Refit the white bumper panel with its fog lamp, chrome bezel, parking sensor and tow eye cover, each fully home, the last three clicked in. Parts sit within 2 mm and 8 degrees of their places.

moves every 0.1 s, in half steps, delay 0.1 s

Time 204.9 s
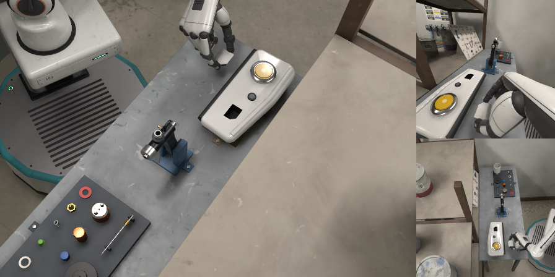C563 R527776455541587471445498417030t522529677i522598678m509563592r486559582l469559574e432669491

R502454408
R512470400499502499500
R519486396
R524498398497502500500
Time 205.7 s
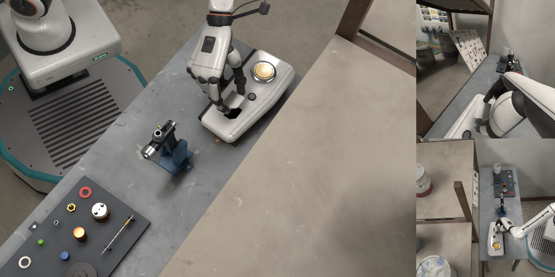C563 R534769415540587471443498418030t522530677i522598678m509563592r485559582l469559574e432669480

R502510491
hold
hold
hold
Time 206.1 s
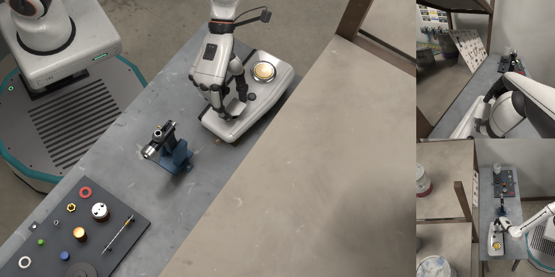C563 R534771413540587470443498418030t522530677i522598678m509563592r485559582l469559574e435670479

hold
hold
R496498502
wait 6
R497506500
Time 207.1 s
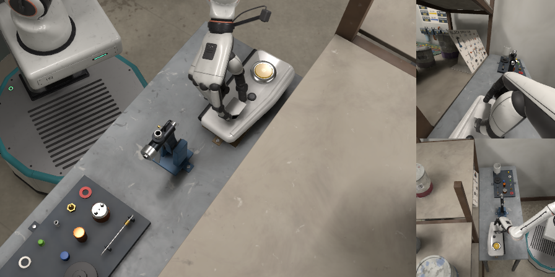C563 R534771413540586470443498418030t522530677i522598678m509563592r485559582l469559574e435670479

R496512499
R496514499
R497510500
hold
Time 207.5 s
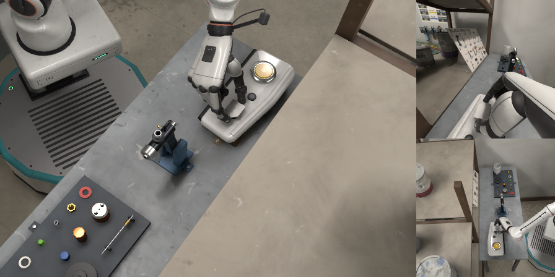C563 R534774413540587470443498418030t522530677i522598678m509563592r485559582l469559574e436670479

R499500501
hold
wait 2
Rt500503499i500497499
Rt499500500i500499500
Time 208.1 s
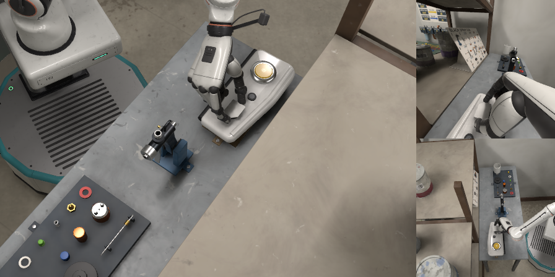C563 R534774413540586470443498418030t522530677i522599678m509563592r485559582l469559574e436670479

Rt500499500i500501500
Rt500498500i500501500
Rt500497500i500502500
Rt500496500i501502500
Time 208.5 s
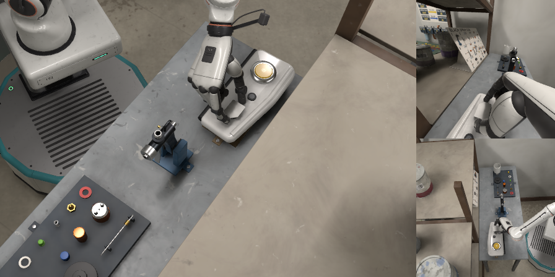C563 R534774413540586470443498418032t523529677i521601678m509563592r485559582l469559574e436670479

Ri500502500
Rt499497500i500501500
Rt499497500
hold
R497494500r501500500l499500500
R497486500
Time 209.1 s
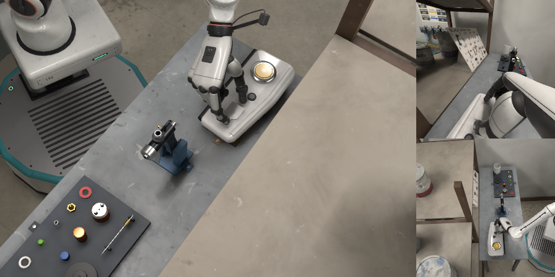C563 R534774413540586470443498418036t523525676i521603678m509563592r485559582l469559574e436670479

R497484500t499501500i500502500m500499503r501499503l500499502
R499490499t500504500m500499508r500498506l501498505
Rt500504500m500499510r499499506l501500505
Rt500503500m499500509r499500505l501498506
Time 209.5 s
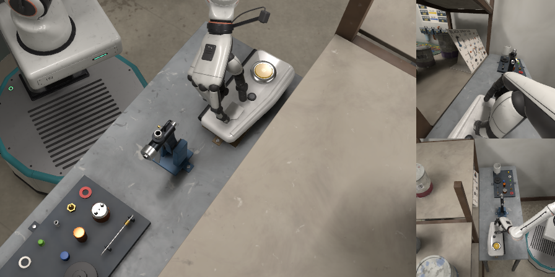C563 R534772413540586470443498418036t522525677i521604678m509562595r487558585l469557576e435670479

Rr499501505l501498505
Rm500500503r500500503l501498504
Rr500500503
Rr500499502l501500502
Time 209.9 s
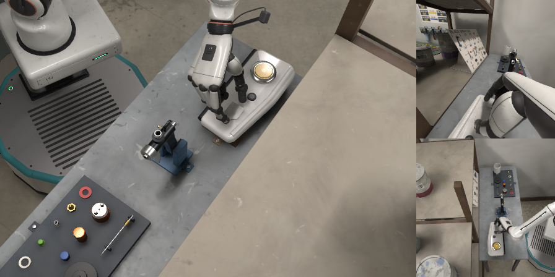C563 R534772413540586470443498418034t522528677i522605678m509561605r486558592l470555583e435670479

hold
Rt500505500i500493500m500500501l500500501
R499498501t500511500i500488500
Rt500512500i500487500
Rt499511500i500486500
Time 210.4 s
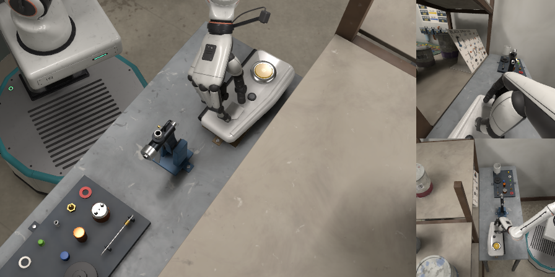C563 R534772413540586470443498418023t522535677i522597679m509561605r486557594l470555585e435670479

R497498500t499510500i500493500
Rt500508500i501493500
Rt501502499i501495498m500500499l501500499
Rt500501500i500497500m500501500l501500500
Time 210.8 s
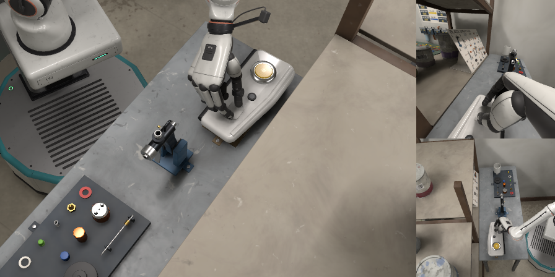C563 R534772413540586470443498418005t521547677i522586679m509561606r486557594l469555585e435670479

Ri500498500
Rt500505499i500496499m500500499r500500499l500501499
Rt500501500i500501500m499500500r500500501l500501500
Rt500501500i500502500
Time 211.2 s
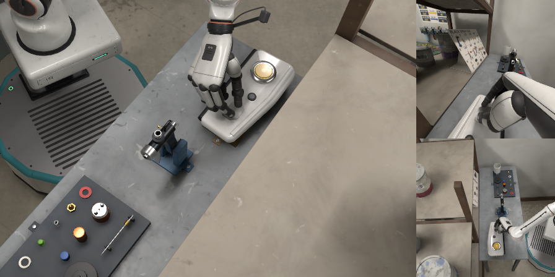C563 R534772413540586470443498418001t522549676i523581677m509562605r486557593l470556584e435670479

Rm500500501r500500501l500500501
hold
hold
R499498501
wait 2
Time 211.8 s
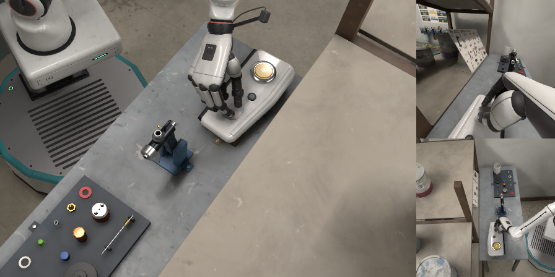C563 R534772414540586470443498418003t521548676i523584678m509562606r486557594l469556585e435670479

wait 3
R497498503
R497502503
R497508500
R499516499
R497518500
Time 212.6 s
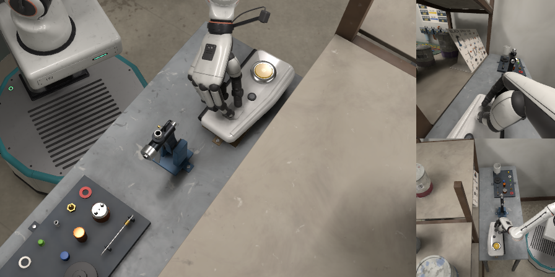C563 R534773414540586470443498418003t522548676i523584678m509562606r486557594l469556585e435670479

R497524500
R499530499i499500500
R498532496t498499501
R497532494t499500500i500497499m500500499r500500499l501500499
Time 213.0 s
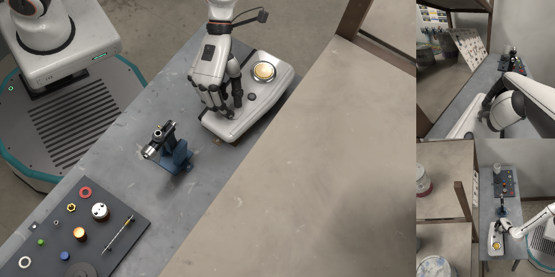C563 R534774415542586470443499418002t523551676i523585678m509562606r486557594l469556585e436670479

Rt499504499i501493498m500500496r500500497l501500497
Rt499507498i501490497m500499495r500500496l501500496
R498532496m500500495r500500496
R498516493t498503499i500498499m500500498
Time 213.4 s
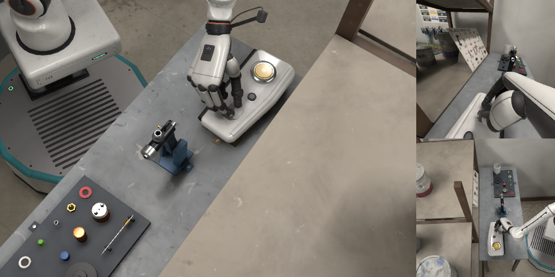C563 R534774415542586470443499418000t524552675i523580677m509562602r486557592l470556582e435670479

R497490489t496488502i498515502m500500502r500500501l500500501
R494458497t496473502i498531503m500500503r500500503l500500503
R489426515t498469502i498533502m500500503
R481414534m500500503r500500503l500500502
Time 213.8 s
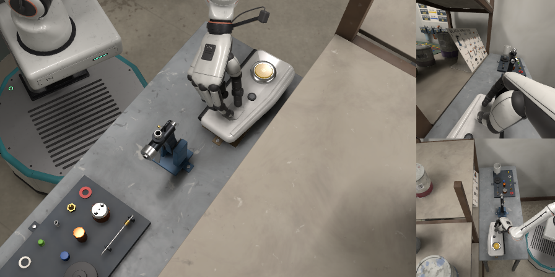C563 R534771414540587470443498418013t522542676i522591678m509562603r486557591l470556582e434670479

R473420545
R469428553r500500501
R467432554
R467440551
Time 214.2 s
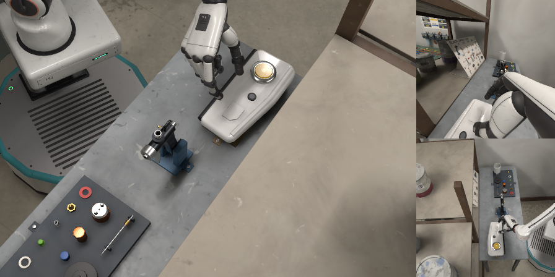C563 R529753424540586470443498418045t521521677i521612678m509562605r486557594l469556584e422665483

R473450545
R482468529
R492486512
hold
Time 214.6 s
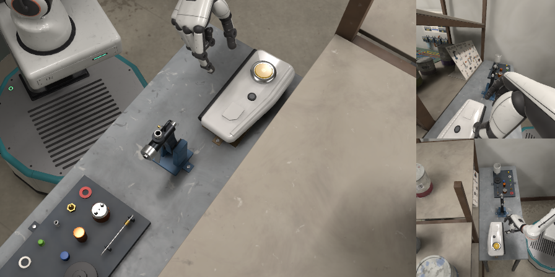C563 R523742433540586470443498418045t521521677i521612678m509562605r486557594l469556584e413663485

hold
R496500499
hold
hold
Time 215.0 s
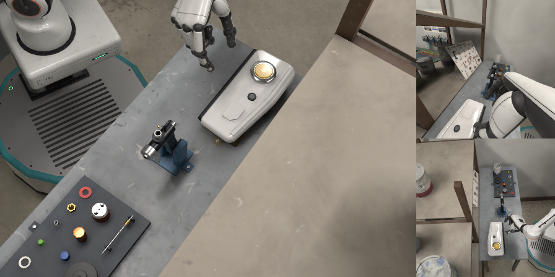C563 R523742433540587470443498418045t521521677i521612678m509562605r486557594l469556584e413663485

hold
hold
hold
hold
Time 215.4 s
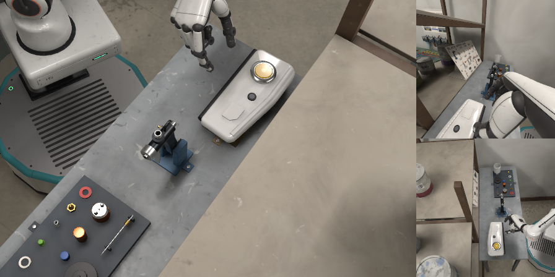C563 R523742433540587470443498418045t521521677i521612678m509562605r486557594l469556584e413663485

hold
hold
hold
hold
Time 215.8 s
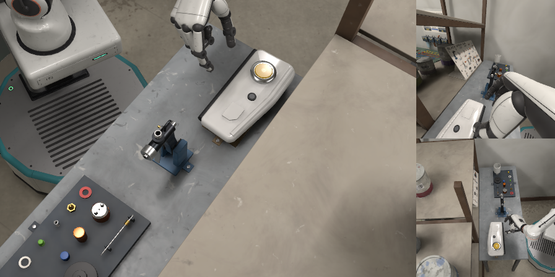C563 R523742433540587470443498418045t521521677i521612678m509562605r486557594l469556584e413663485

done
